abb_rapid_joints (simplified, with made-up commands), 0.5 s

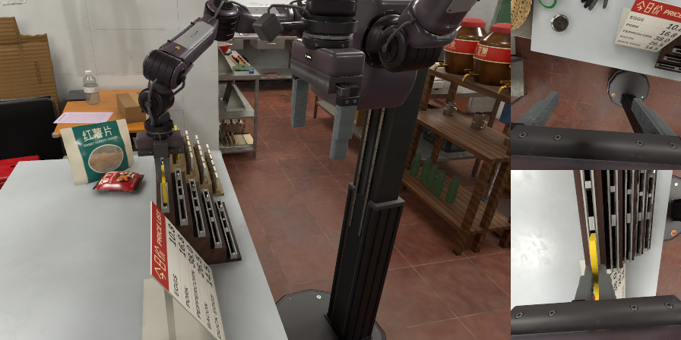R joints 94 -3 -117 52 -70 19 64, 581 0 267, 0 0 -100, -99 11 0, 7. L joints -2 139 0 101 -75 47 109, 406 453 547, 0 0 -100, 0 -100 0, 110. Torso joints 934. Base. Camera 664 895 743, -31 -83 -46, -94 34 3
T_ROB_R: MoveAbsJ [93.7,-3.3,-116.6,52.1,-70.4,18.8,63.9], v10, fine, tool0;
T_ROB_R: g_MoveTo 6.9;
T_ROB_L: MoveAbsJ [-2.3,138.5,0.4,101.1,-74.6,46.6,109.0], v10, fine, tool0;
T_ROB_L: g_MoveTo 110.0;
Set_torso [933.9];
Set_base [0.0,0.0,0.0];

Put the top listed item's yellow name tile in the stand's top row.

T_ROB_R: MoveAbsJ [93.4,-3.5,-116.8,51.6,-70.1,18.8,63.8], v10, fine, tool0;
T_ROB_R: g_MoveTo 0.3;
T_ROB_L: MoveAbsJ [-2.4,138.5,0.3,101.0,-74.6,46.6,108.9], v10, fine, tool0;
Set_base [0.1,0.1,0.0];
